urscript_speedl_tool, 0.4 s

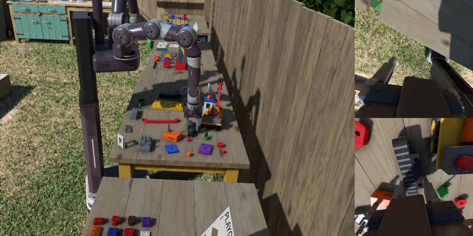R 113 842 1512, 0 100 0, 100 0 -3, 46. L -290 607 2318, 0 100 0, 26 0 -97, 94. Base. Camera 1677, 2 46 89, 100 -4 0

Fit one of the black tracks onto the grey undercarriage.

speedl(in_tool([0.000, -0.001, -0.014, 0.00, 0.00, 0.00]), a=5) # right
rq_move(157) # right
speedl(in_tool([0.000, 0.000, 0.000, 0.00, 0.00, 0.00]), a=5) # left
rq_move(0) # left
set_base([0.000, 0.000, 0.000])
